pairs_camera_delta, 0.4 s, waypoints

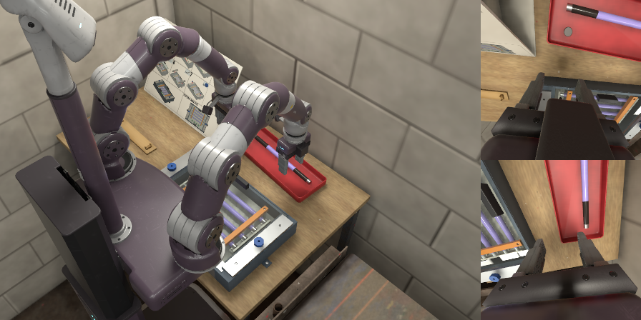R 157 13 1463, 0 66 75, 77 -49 42, 60. L -43 -114 1558, 1 66 75, 64 58 -51, 60. Base. Camera 1241, -1 -66 -75

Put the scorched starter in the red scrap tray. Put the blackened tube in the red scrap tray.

done
